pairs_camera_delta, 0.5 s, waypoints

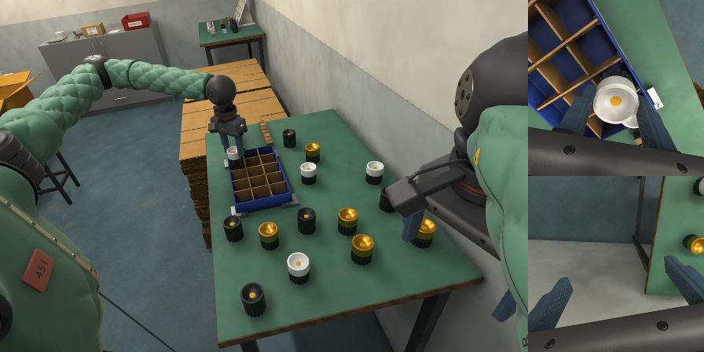R 218 103 350, 11 79 60, -44 -51 74, 110. L -100 -85 1004, 12 79 61, -82 -27 51, 49. Base. Camera 638, -12 -79 -61

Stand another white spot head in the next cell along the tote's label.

R: position x=+0 y=+0 z=+0 rotation rx=+0.1 ry=+0.0 rz=+0.0 | L: position x=+5 y=+35 z=+28 grip=-10 | base forward=+0 left=+0 turn_left=+0.0
